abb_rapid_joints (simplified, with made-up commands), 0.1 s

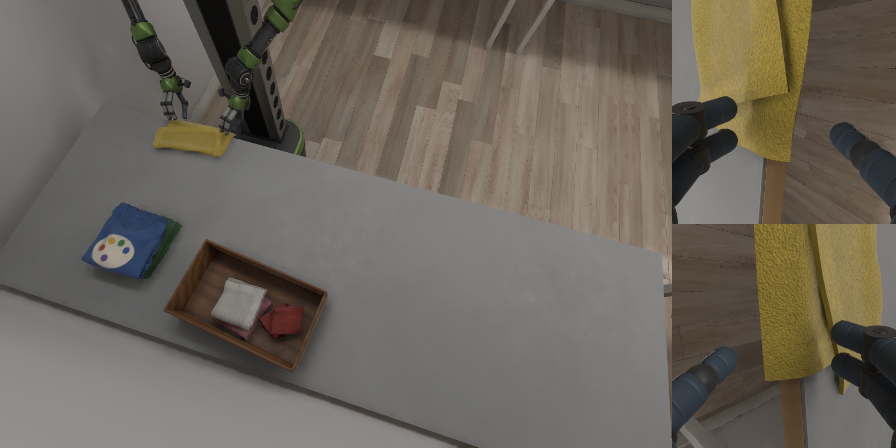R joints -40 -35 93 6 -45 25, 255 -112 788, 71 26 -65, 67 0 74, 60, tips 0 -39 145, 12 38 146, -12 38 147. L joints -37 -35 93 7 -46 23, 257 114 789, 71 -26 -65, -67 0 -74, 60, tips 0 39 146, 12 -38 147, -12 -38 147. Torso joints 788. Base. Camera 887 732 1835, -33 -9 -94, -28 96 1
T_ROB_R: MoveAbsJ [-39.7,-35.3,92.8,6.2,-45.3,25.4], v10, fine, tool0;
T_ROB_R: g_MoveTo 60.1;
T_ROB_R: Set_thumb [0.0,-39.1,145.3];
T_ROB_R: Set_index [11.5,37.9,146.4];
T_ROB_R: Set_middle [-11.5,38.3,146.6];
T_ROB_L: MoveAbsJ [-37.3,-35.4,92.9,6.9,-45.8,22.6], v10, fine, tool0;
T_ROB_L: g_MoveTo 59.6;
T_ROB_L: Set_thumb [0.0,39.0,145.6];
T_ROB_L: Set_index [11.5,-37.8,146.8];
T_ROB_L: Set_middle [-11.5,-37.7,146.6];
Set_torso [787.6];
Set_base [0.0,0.0,0.0];

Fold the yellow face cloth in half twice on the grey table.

T_ROB_R: MoveAbsJ [-48.9,-35.2,88.9,-3.1,-36.8,40.2], v400, fine, tool0;
T_ROB_R: g_MoveTo 60.0;
T_ROB_R: Set_index [11.5,38.3,146.2];
T_ROB_R: Set_middle [-11.5,38.0,146.6];
T_ROB_L: MoveAbsJ [-46.7,-35.4,89.0,-2.1,-36.5,37.2], v400, fine, tool0;
T_ROB_L: Set_thumb [0.0,38.8,145.6];
T_ROB_L: Set_index [11.5,-37.6,146.8];
T_ROB_L: Set_middle [-11.5,-38.4,146.6];
Set_base [-0.1,0.0,0.0];
